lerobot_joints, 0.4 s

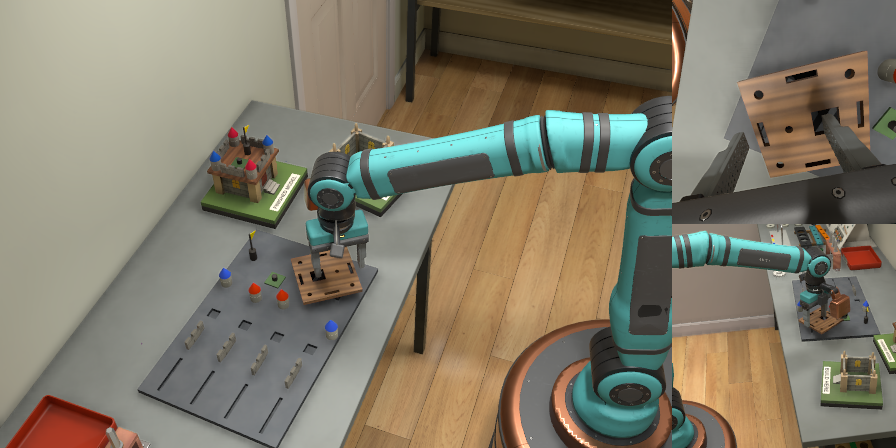R joints 2 1 107 0 71 67, 657 -21 58, 0 0 -100, 93 36 0, 77. Camera 491 995 1214, 11 -69 -71, -99 -12 -4
{"j1.pos": 2.0, "j2.pos": 1.3, "j3.pos": 107.0, "j4.pos": -0.1, "j5.pos": 71.4, "j6.pos": 67.2, "grip.pos": 70}

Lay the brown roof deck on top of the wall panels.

{"j1.pos": 2.0, "j2.pos": 1.7, "j3.pos": 108.0, "j4.pos": -0.1, "j5.pos": 70.1, "j6.pos": 67.2, "grip.pos": 70}
